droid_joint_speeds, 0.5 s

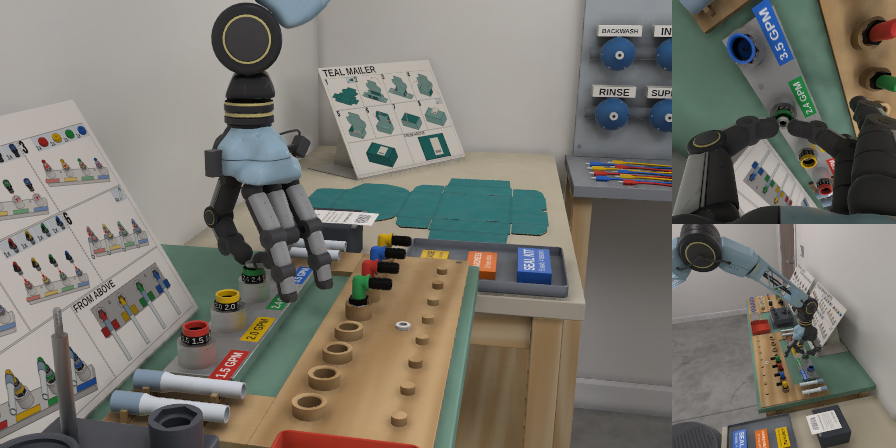R joints 32 58 22 80 -25 47 -131, 809 -256 54, 1 1 -100, -63 78 0, 10, tips 0 -19 158, 30 95 177, 0 15 160, -30 95 177. Torso joints 602. Camera 844 692 375, -14 -95 -28, -99 15 0

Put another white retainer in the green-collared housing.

[0.00, 0.01, 0.00, -0.01, 0.00, 0.00, 0.00, 1.00, 0.000, -0.005, 0.003, 0.000, 0.000, 0.000, 0.000, 0.009, 0.004, 0.000, 0.000, 0.000, 0.000]
